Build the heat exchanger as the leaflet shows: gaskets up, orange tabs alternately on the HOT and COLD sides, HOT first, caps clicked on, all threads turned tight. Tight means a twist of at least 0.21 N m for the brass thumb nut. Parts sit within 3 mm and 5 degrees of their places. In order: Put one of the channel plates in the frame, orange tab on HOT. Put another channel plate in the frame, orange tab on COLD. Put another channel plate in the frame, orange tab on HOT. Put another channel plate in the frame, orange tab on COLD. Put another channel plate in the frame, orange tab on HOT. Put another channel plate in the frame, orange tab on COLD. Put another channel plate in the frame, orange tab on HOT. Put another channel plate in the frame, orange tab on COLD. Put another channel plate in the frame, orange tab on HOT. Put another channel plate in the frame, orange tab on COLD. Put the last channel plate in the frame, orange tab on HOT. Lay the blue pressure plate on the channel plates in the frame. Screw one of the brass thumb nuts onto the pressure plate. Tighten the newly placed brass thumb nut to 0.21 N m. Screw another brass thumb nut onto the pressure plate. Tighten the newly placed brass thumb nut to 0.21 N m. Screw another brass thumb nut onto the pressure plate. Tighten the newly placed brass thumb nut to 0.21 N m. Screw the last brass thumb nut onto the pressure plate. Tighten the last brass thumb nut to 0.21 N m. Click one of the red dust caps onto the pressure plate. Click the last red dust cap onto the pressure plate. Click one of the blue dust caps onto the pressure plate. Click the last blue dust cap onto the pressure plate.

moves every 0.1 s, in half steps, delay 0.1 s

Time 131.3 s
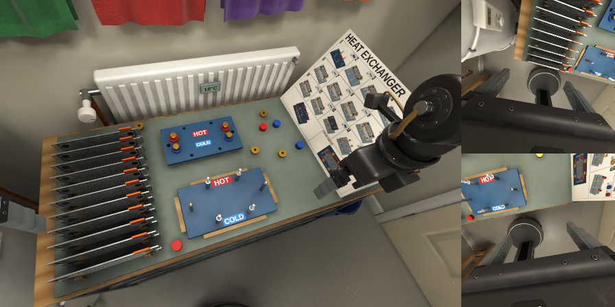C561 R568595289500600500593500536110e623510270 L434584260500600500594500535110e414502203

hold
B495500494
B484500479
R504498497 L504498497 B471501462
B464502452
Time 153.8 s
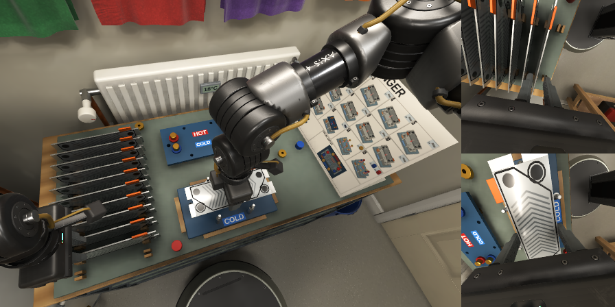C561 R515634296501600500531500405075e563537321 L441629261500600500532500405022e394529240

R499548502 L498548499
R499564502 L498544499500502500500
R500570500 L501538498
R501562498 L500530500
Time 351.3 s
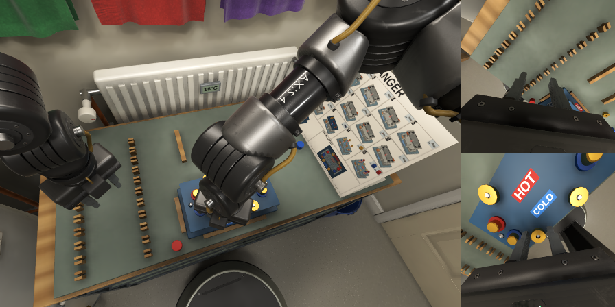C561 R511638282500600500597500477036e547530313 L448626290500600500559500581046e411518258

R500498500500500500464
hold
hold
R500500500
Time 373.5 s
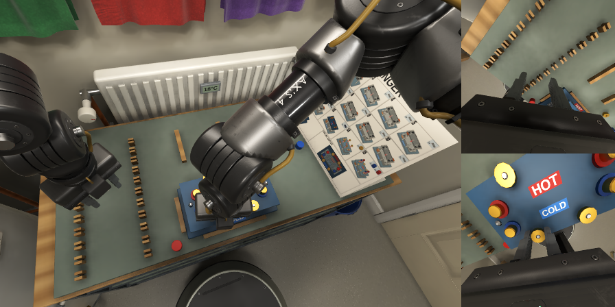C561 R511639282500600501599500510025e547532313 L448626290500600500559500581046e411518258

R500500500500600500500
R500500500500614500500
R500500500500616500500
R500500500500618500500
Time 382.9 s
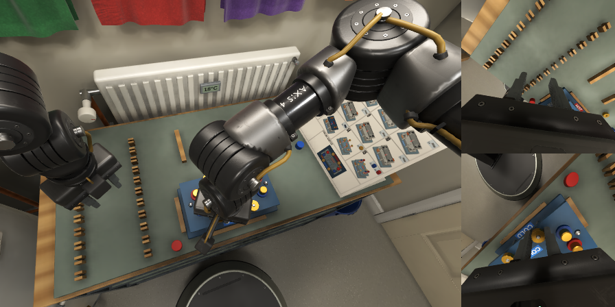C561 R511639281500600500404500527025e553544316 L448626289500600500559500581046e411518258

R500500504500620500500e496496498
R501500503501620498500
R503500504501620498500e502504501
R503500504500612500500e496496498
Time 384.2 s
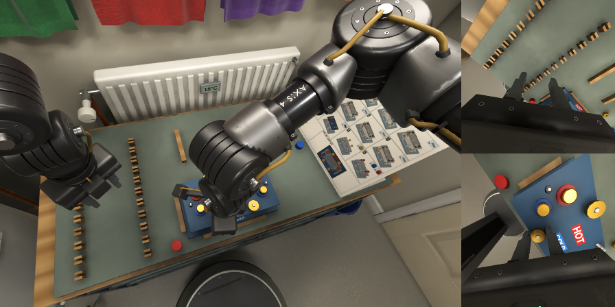C561 R511639282500600500494500600037e552543316 L448626290500600500559500581046e411518258

R503482504500498500500
R507450513500494500500
R519438537500484500500
R535458569500472500500
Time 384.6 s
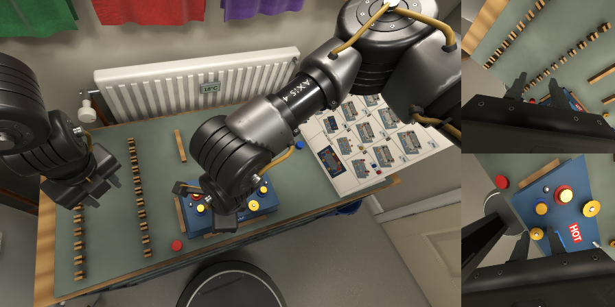C561 R511635283500600500492500600036e554540317 L447626290500600500559500581046e411518258

R547482593500464500510
R552494605500460500500e581472530
R550496604500458500500
R550494604500458500500
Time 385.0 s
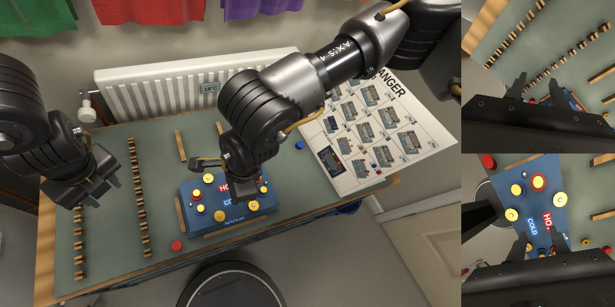C561 R519630298500600500471500596046e567533322 L448626290500600500559500581046e411518258

R549498599500458500500
R549508599502458501500
R548524596502458501500
R545540592502458501500
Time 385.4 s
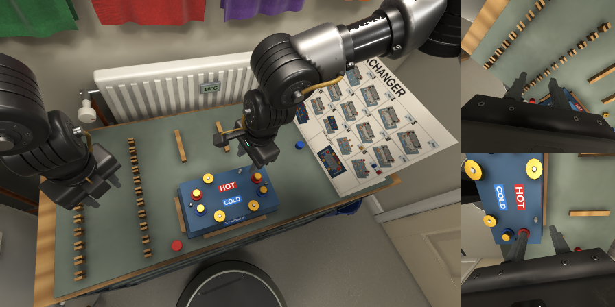C561 R529630318500600500446500584046e581530326 L447626289500600500559500581046e411518258

R543552587500458500500e527522505
R541560583500458500500e514528503
R531552567502466501500e507524504
R516528535502482501500
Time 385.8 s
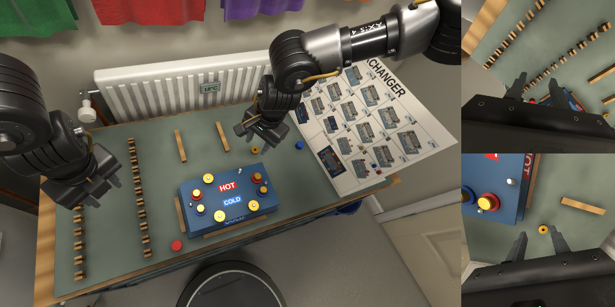C561 R538639335500600499425501566046e587534327 L448626289500600500559500581046e411519258

hold
hold
hold
hold
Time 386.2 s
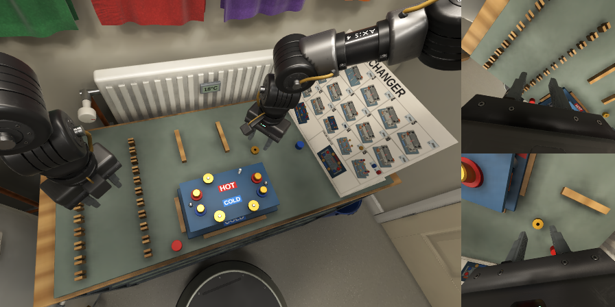C561 R540643340500600500420500560046e587536327 L448626290500600500559500581046e411518258

hold
R500528500
R498554499
R499566497
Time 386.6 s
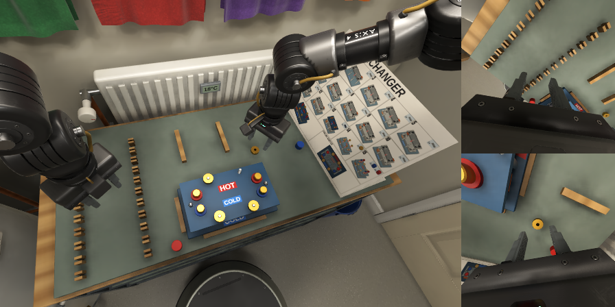C561 R539644340500600500420500560046e587536327 L448626290500600500559500581046e411518258

R498552499
R500538500e502542496
R501524498e501534498
R501512498e505520498
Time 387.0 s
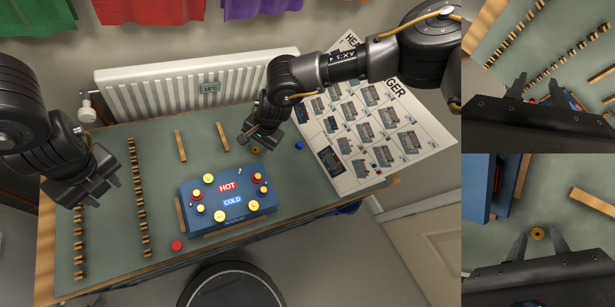C561 R539655339500600500420500560046e585545326 L447626290500600500559500581046e411518258

R500504500
hold
R500500500500498500460
R500500500500498500460
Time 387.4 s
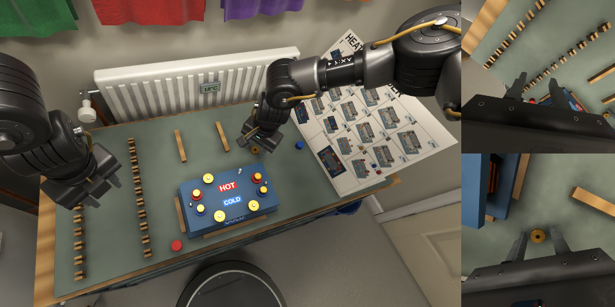C561 R539656339500600500420500560046e585548326 L448626290500600500559500581046e411518258

R501500498500500500460
R501500498500500500464
hold
R500500500
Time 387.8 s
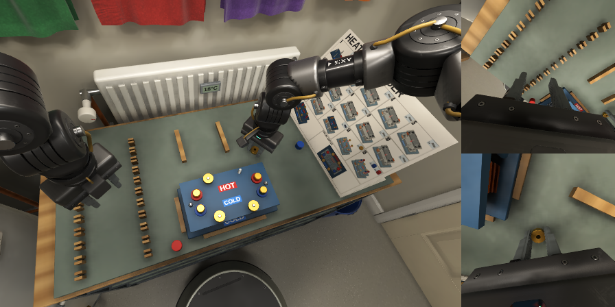C561 R539656339500600500419500559025e585548326 L448626290500600500559500581046e411518258

R498494499
R496460494500496500500
R490422484500492500500
R480398468500484500500
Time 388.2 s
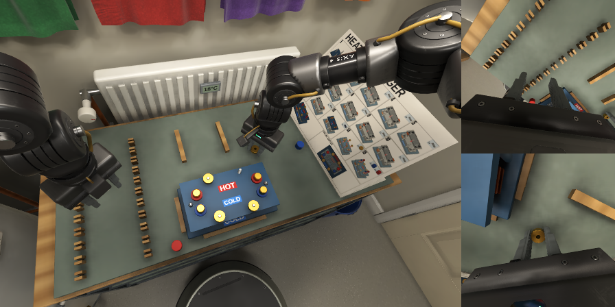C561 R539652339500600500418500558025e586547326 L448626290500600500559500581046e411518258

R471400447500476500500
R462412429498470499500e475428496
R452428417498468499500e463442493
R447458406498468499500e447466489
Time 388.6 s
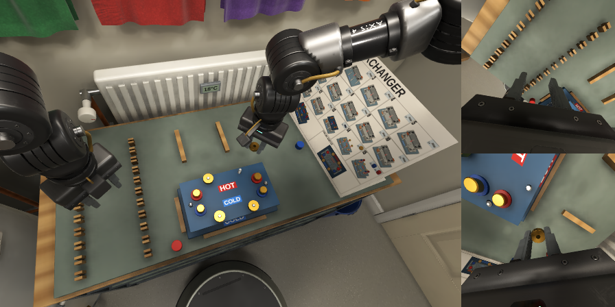C561 R533634328500600500410500544025e585533327 L448626290500600500559500581046e411518258

R446484403500470500500e439492487
R464496435500480500500e454498490
R484502470
hold
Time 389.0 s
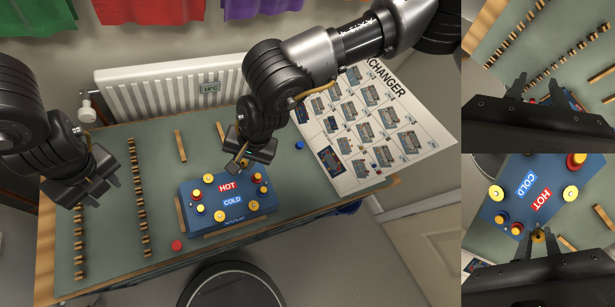C561 R524630313500600501404500528025e575528324 L447626289500600500559500581046e411518258

R501500503
hold
hold
R498514499
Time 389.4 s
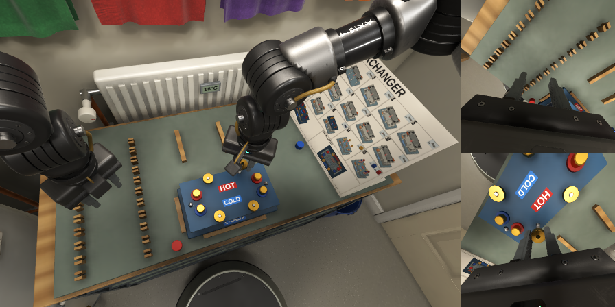C561 R524630313500600500404500528025e575529324 L448626290500600500559500581046e411518258

R500526500500494500500
R502526501500458500500
R502512501500416500500
R500500500500390500500e483474494
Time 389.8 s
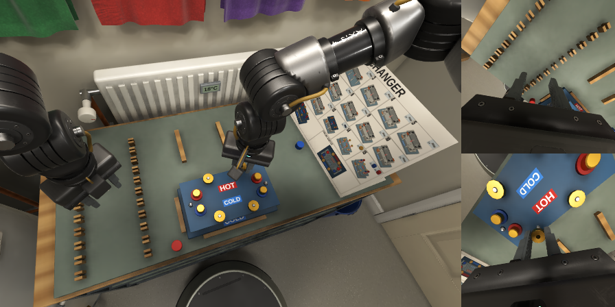C561 R524634313500600500401500511025e574531324 L448626290500600500559500581046e411518258

R498498499500386500500
R498500499500384500500
R500504500500384500500
R500504500500386500500
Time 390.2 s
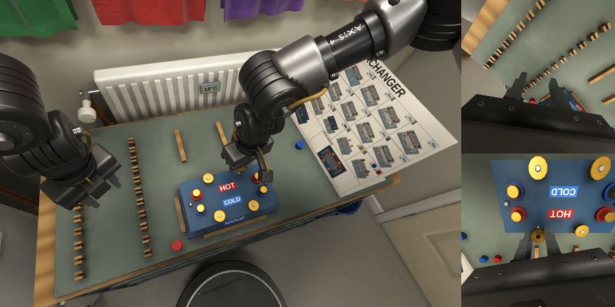C561 R524635313500600500421500439025e571527323 L447626289500600500559500581046e411518258

R502502501499386502500e496496498
R501502498499384502500e500502500
R501504498500384500500e505510503
R500506500500384500500
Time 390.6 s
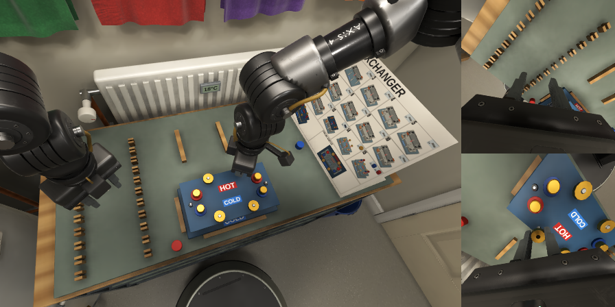C561 R524635313500600500486500401025e570525323 L448626290500600500559500581046e411518258

R502508501500386500500e502510501
R501510503500386500500e502504501
R501512503500386500500e504510502
R501514503500384500500e499512502
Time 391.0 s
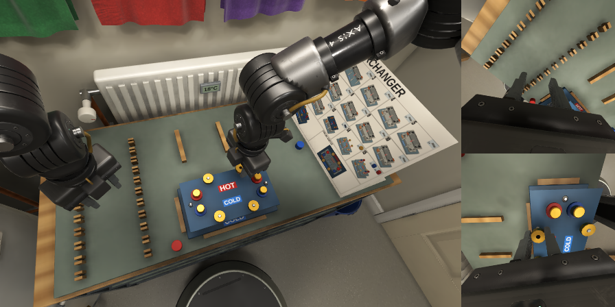C561 R524635313500600500558500419025e570526323 L448626289500600500559500581046e411518258

R500516504500384500500
R498516504500384500500
R500516500500390500500
R498504499500426500500
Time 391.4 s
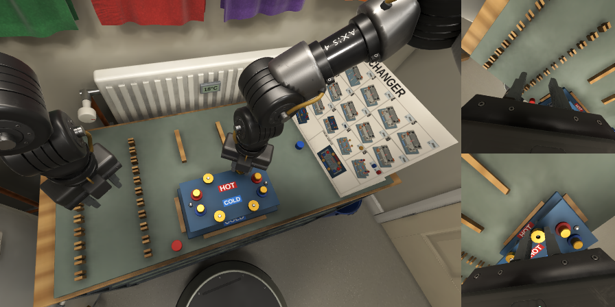C561 R524638313500600500599500483025e569526322 L448626290500600500559500581046e411518258

R501504498500476500500
R500504500500540500500
R500504500500588500500
R498504499500616500500
